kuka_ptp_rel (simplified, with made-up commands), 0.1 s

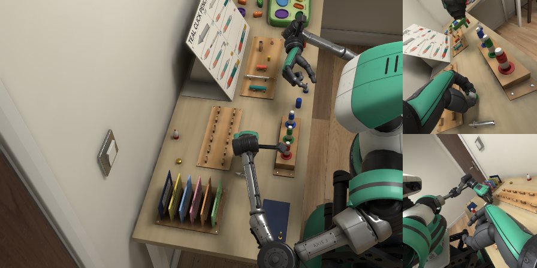R joints 2 51 32 116 141 -101 16, 304 -263 171, -71 65 -26, 68 73 -1, 12, tips 15 28 125, 15 67 126, 6 43 74, -10 40 66, -21 40 59. L joints 85 35 -70 112 84 -67 -14, 456 -36 39, 0 0 -100, -9 100 0, 8, tips 14 -35 124, 24 -58 126, 7 -59 125, -9 -40 59, -21 -39 53. Torso joints 129. Base. Camera 352 859 1298, 18 -60 -78, -98 -21 -6

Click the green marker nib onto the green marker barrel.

R: GRIP(11.6)
L: PTP_REL {A1 1.16, A2 -0.58, A3 0.94, A4 0.88, A5 0.65, A6 -1.08, A7 1.84}
L: GRIP(0.0)
